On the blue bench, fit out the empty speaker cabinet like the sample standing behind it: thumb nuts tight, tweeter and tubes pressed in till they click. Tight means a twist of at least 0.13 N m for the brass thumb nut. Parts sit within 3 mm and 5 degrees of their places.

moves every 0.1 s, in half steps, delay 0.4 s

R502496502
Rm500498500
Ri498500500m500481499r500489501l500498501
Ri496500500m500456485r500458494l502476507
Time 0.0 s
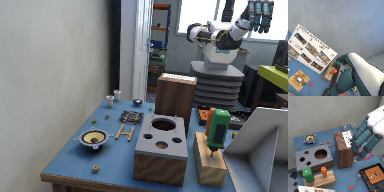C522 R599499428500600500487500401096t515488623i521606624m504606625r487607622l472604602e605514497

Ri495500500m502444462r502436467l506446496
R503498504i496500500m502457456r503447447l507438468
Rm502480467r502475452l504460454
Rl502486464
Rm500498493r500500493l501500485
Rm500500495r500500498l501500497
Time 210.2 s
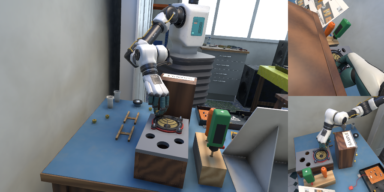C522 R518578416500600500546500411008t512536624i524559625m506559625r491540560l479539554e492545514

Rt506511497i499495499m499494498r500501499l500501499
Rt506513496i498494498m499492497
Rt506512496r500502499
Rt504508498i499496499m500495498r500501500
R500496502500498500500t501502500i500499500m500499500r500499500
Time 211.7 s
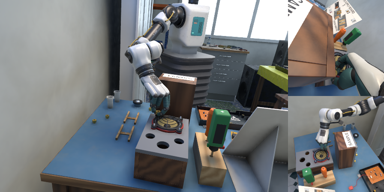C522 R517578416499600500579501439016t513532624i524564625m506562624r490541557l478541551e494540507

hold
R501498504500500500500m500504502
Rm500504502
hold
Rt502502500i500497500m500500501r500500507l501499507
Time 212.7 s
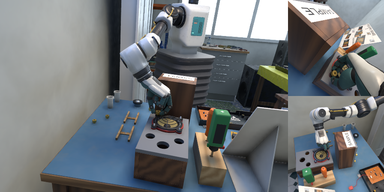C522 R518578415500600500599500484016t513531624i524562625m506562625r490540559l478540553e506532494

R503496506498588500500t505526488r500500497l501501498
R503496504498592498500t507525489i497489496l500500498
R502496502500592498500t508519493i497492497m499490496r500500497l500500498
R502496502498568500500t508514495i497494498m499492497r500501497l500500498
R502496502498536500500t509511496i498496498m499494497
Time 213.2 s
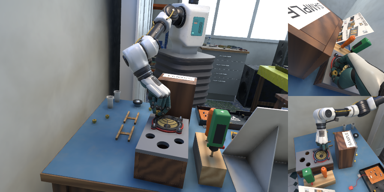C522 R518578416499600501589501455007t512537623i525558624m506559624r490541561l479540555e498538503

Rt509508498i499497499m500495498
Rt509507498i499497499r499501499l500501499
Rt509510497i498496498m500494497
R502496502500504500500t509514496i498493498m500493497r499501499
R503496504500518500500t508515495i498492497m500493497l500501500
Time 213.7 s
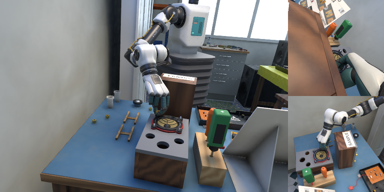C522 R519578416500600500549500413008t510536623i524558625m506561625r490541557l479540552e492545514

R505496503500528500500t509519493i498489496m499491497
R505496503500524500500m499492497
Rt509517493m499494497
Rt510516494i498491496m500496498
Rt510514495i498491497
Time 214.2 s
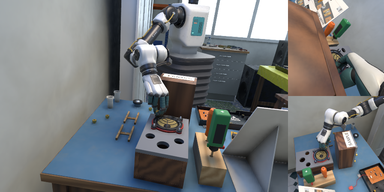C522 R518578416500600500544500410009t513536623i524560625m506559624r490542556l478541551e492545515

Rt510512496i498492497m500497499
Rt504506498i499496499m500499499
R505496503500498500500t500499500i500501500m499500500
Rt500498500i500502500m500502500
R502496502500496500500t501497500i500503500m500503500
R502498502500472500500
R500498502500438500500i500501500
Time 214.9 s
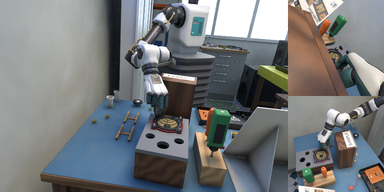C522 R518578416500600500535500406008t511536623i524560625m505558624r490543556l478542551e493547515

R498498502500412502500
R498496500500402500500
R500496500500404500500
R502496500500410500500
R502496502500418500500
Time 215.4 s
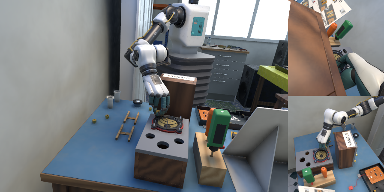C522 R518579416500600500558500418014t512533623i524562625m505562624r490543556l478542551e492544514

R505494503500444500500
R505496505500474500500
Rm500502501
hold
Rm500502501
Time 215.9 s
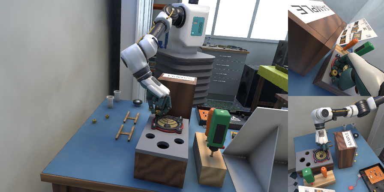C522 R518578415500600500598500478014t512533623i524563625m505560623r490543556l478542551e503535498

R500496502
Rt503501501i500497500m501500502r500498510l501497508
Rt503501502m501499502
Ri500497501
R501498504500502500500t502498501i500496501
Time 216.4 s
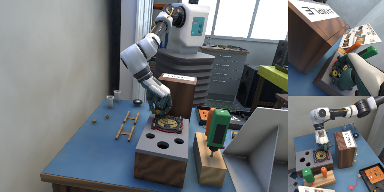C522 R518578416500600500599500484014t512533623i524563625m505561623r490543556l478542551e506532495

Rt502516494i498493497m500494497r500500499
Rt504533484i497485493m499487493r500500497l501500498
R499498504500506502500t505537481i497484492m499485492
R501496504500526500500t505528487i498486494m500489494r500500497l501500497
R503496506500548500500t505527488i497483494m500490496r500500497l501500497
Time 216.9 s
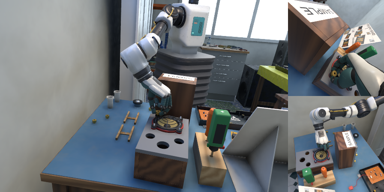C522 R518578415500600500599500483013t514532625i524560626m506559625r490541566l479539559e506532494

R503494507498562500500t506530485i496481492m500490496
R503494507498562500500t507532484i496481492m499489495r500500497l500500498
R503496506498542500500t509531485i496483493r500501497l500500498
R505496503500520498500t511526488i496485494m500489494l500501498
Rt512522490i496488495m501490495r500501497l500501498
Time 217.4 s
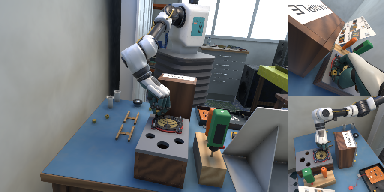C522 R518579415500600501593500463005t512537623i525559625m506556623r490540561l479539556e502536499

Rt513519492i497490496m501492496
Rt513517494i497491497m500493497r500501498l500501499
R503496506500516502500t513516494i497492497m500494497l500501499
R503496506500542502500r500501499
R503496506500550500500t512516495m500495498r500501499l500501499
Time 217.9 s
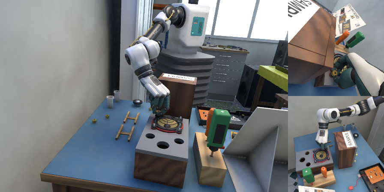C522 R518578416500600500582500442004t508538622i525558625m506557624r490541558l479540553e495540507

Rt512518494i498490496m499492497
R502496502498512500500t510522491i498489495m499489495
Rt510523490m499488494
R502496502i497489496
Rt510525489i497489495m500487494
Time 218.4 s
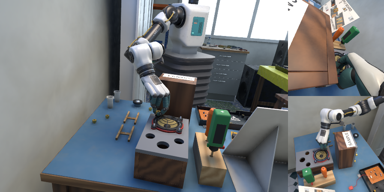C522 R518578416500600500567500426008t512536623i524558625m506559625r490542556l478541551e492542510

R502496502500504500500t510527488i496487495
R502496502500524500500
R502496502500542500500
R502496502500538500500t510526488i497488495
Rt510524489
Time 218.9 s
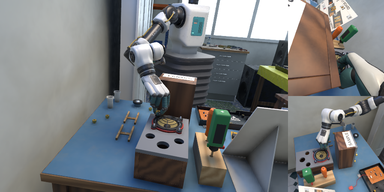C522 R518578416500600500565500424006t513537623i524558624m505559624r490543556l478542551e492542512

R500496502500506500500t510524490m500488495
Rt510523490i498489495
Ri498489496
Rt510522491
Rt505511496i498495498m500494497
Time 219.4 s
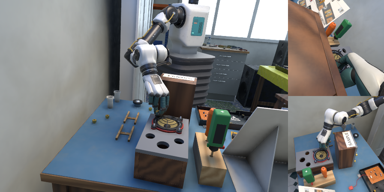C522 R518578416500600500548500412007t512536623i523558625m506559624r490543556l478542551e492545514

R502496502500500500500t499500500i499500500m499500500
Rt500498500i499502500m500502500
R500496502500498500500t500496500i500504500m500504500
R500498502t501496500i500505500m500505500
Rt501497500
R500498502500482500500m500501500
R500496502500450500500t501498500i500501500r500499502l500499501
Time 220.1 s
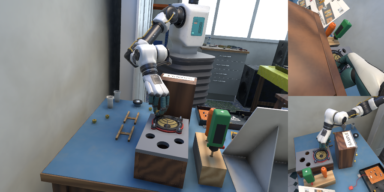C522 R518578416500600500548500412011t511534624i524560625m506561625r490543556l478542551e492545514

R500496500500424502500
R502496500500414500500
R502498500500412500500
R502498500500414500500m501502501
R504496501500428500500m501503502
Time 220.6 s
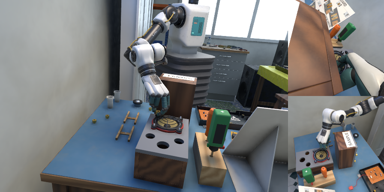C522 R518578416500600500565500424018t513530623i524564625m506564624r490542557l478541551e492543512

R505496503500458500500i500499500m501504502
hold
Rm500505502
hold
Rt502503501i500497501m500499502r500499508l501498508
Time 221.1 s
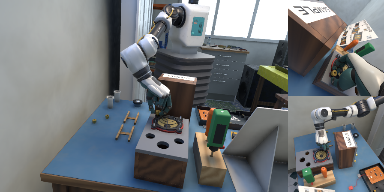C522 R518578415500600500598500479018t513530623i524564625m506562624r490542558l478541552e503534497

R503500504m500497501
Rt502503501i500496500r500499507
Rt501504500i500496499m500497500
R498500502500502500500t501506498i499496498m500498499
R498500502500504500500t503522492i498489496m499491496r500500498l501501498
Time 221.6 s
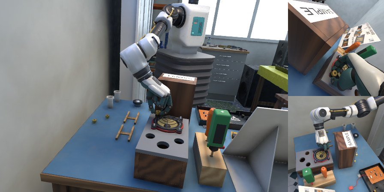C522 R518578415500600500598500482017t514530624i524562626m506562625r490541561l478539555e505533495

R498500502500506502500t505535483i496483493m499485492r500500497
R498498502500526502500t505537481i496481492m499483491l501500497
R500498502500546502500i496481492m499483491r500500497l501500497
R501498504498564500500t506534482r500500497
R501496504498564500500t508532484i498482492m499484492l500500498
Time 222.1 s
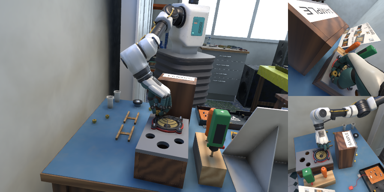C522 R518578416500600500598500481009t515535624i524558625m506558624r490540565l479539559e505533495

R500496502498546500500t510529486i499484493m502488494r500500497l500500498
R502496502500522500500t510525489i498485494m502491496l500500498
Rt509521491i496488495m498492496r500500497l500501498
Rt509518493i496489496m499493497l500501498
Rt509517494i497490496m499494497r499501498
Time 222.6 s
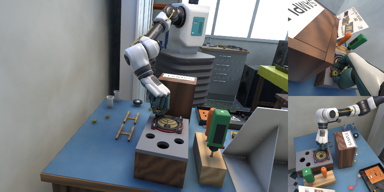C522 R518578416500600500583500445005t510537623i524558625m506556623r491540561l479539555e496539505

R503496504500512500500t509516495m500495498l500501499
R503496504500538500500t510515495l500501499
R503496506500550500500r500501499
R503496504498534500500t511517494l500501499
Rt511520493i497489496m500492496r500502499
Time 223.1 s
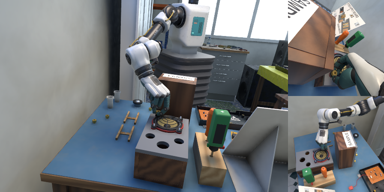C522 R518578416500600500580500440006t511536623i525558625m505556624r490541557l479540552e495540507

R500498502500502500500t507520492m500490495
Rt507524490i497488495m500488494
hold
hold
R502496502500524500500
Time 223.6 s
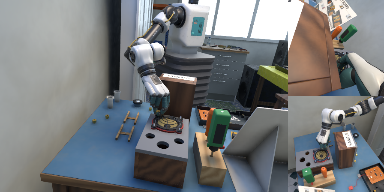C522 R518578416500600500564500423007t514536623i524557625m506558624r490543556l478542551e492542512

R502496502500544500500
R503496504498540500500t508523491m499489495
hold
Rt510521491i497490496
hold
Rt510520492
Ri497490496
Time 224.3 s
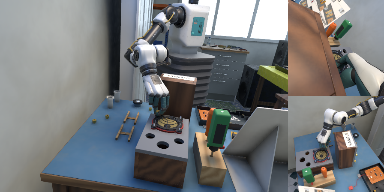C522 R518578416500600500548500412007t512536623i524556624m506559624r490543556l478542551e492545514

R500496500500514500500t510520492
R500496502500536500500
R500496502500542500500t511520492
R500498502500528500500
hold
hold
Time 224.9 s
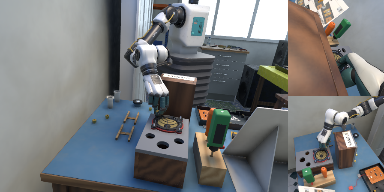C522 R518578416500600500545500411007t513536623i524556625m506559624r490543556l478542551e492545515

hold
hold
hold
Rt506510497i498495498m500493497
Rt499500500i500499500m500499500
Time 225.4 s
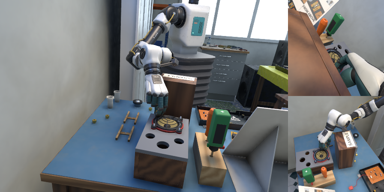C522 R519578416500600500527499404007t513536623i524556624m506559625r490543556l478542551e494548516

R500498502500500502500t500498500i500502500m500502500
Rt500496500i500504500m500504500
R500498502500498500500t501496500i500505500m500505500
R500496502500492500500
R500496502500462500500i500503500m500501500
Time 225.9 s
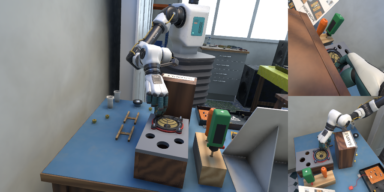C522 R519578416500600500527499404009t512535624i525557625m506560625r490543556l478542551e494548516

R500498500500430500500
R500498500502410500500i500502500
R500498500502404500500
R502496500500406500500i500499500
R502496500500408500500i500499500m500503501
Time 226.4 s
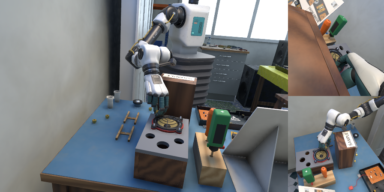C522 R518578416499600500541500409017t512530624i525562625m506564625r490543556l478542551e494547515

R504498501500412500500i500498500m500504502
R505498503500438500500m500505503
R505498505500468500500m500506503
R501498504m500507503
Rm500508503
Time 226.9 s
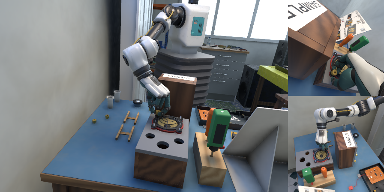C522 R518578415499600500592501462017t512530624i525564625m506561623r490543556l478542551e498538503

hold
Rt503503501i499497501m501499502r500497510l501497509
Rm501498501
Rt502504501i499496501m501497501
Rt501502499i499498499m501500500
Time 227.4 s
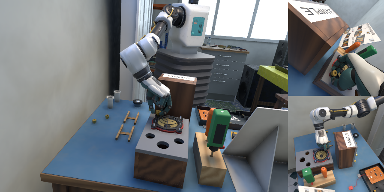C522 R518578416500600500598500482017t512530624i525562625m505562624r490543556l478542551e506533495

R499500504500504500500t501514495i498493497m500495498r500501499l500501499
Rt503525490i498488495m499490495r500500497l500500497
R498500502498514502500t504531486i497484494m499487494l501500497
R498498502498534502500t505532485i497483493m499486493r500500497l501500497
R501498504498554502500t503525490i497487495m499490495r500500497
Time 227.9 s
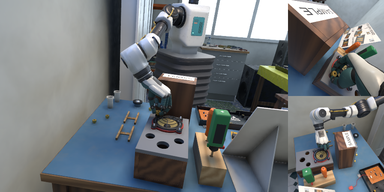C522 R518578415500600500598500482011t515533624i524559626m507559625r490540566l479539560e506533495

R501498504500564500500t504526488i497486494m499489494l501500498
R501498504500558500500t506526488m499487494r500500497l500500498
R500498502500538500500t508525489i497489495m499487494l500500498
Rt510523491i498490496m499487494r500501497l500500498
Rt511522492i498491497m499488495l500501498
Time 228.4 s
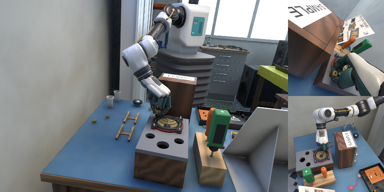C522 R518578416500600500591500459007t512536623i524557625m506558624r490540561l479539556e500537501

Rt512521492r500501498
Rt512520492i498493497m500490495
R500498500498524500500t512519493m500489495r500501499l500501499
R500498500498548500500t512518493
R500496502498548500500t512519493r499501499l500501499
R500496502500526500500t512521492i497489496m500489495r499501499
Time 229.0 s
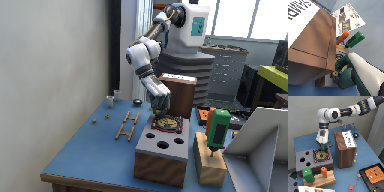C522 R518578416500600500581500441007t510536623i524556625m505559624r490541558l479540552e495540507

Rt512522491i496486495
Ri496486494r500501499
Rt513521491
R503496504500510500500t513520492i497486494
R503496504500532500500
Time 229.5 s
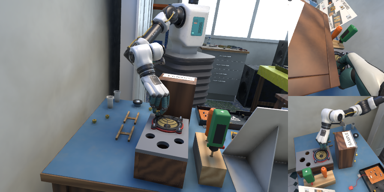C522 R518579416500600500564500423006t511537623i525559625m506557624r490542556l478541551e492542512

R505496505500544500500
R505496505500532500500t514521491
hold
hold
R500496502t516521491
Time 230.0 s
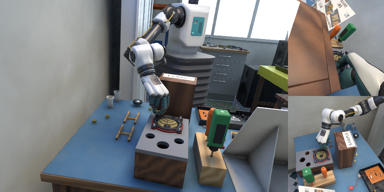C522 R518579416500600500558500419006t511537623i524559625m506557623r490543556l478541551e492543512

R500496502498502502500
hold
Rt510513496i498491497m499495498
R500496502500500500500t501502500i499498500m500499500
Rt499498500i500501500m500502500
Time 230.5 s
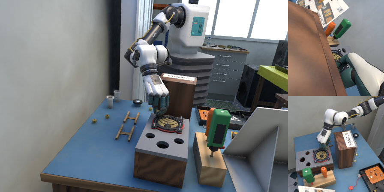C522 R519579416501600500547500412006t510537623i524559625m506557623r490543556l478541551e492545514

Rt499496500i500503500m501504500
R500498502500500500500t500496500i500504500m500505500
R500498502500498500500i500504500
R500496502500486500500m500502500
R500496500500456502500i500504500
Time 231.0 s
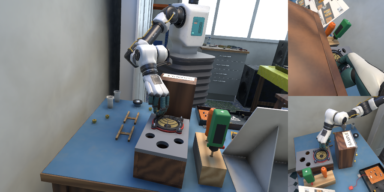C522 R518578416500600500547500412009t510535623i525560626m506557624r490543556l478541551e492545514

R500498500500428502500
R500498500500414500500i500503500
R502496500500410500500
R502496500500412500500
R504496501500422500500i500499500
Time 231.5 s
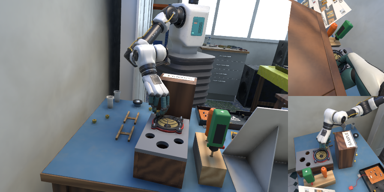C522 R518578416500600500556500417016t510532623i524564625m506562624r490543556l478541551e492544513

R505496503500450500500i500498500
R503496506500478500500
Rm500503502
Ri500499500
Rt504500501i499498500m500505503r500498504l500498504
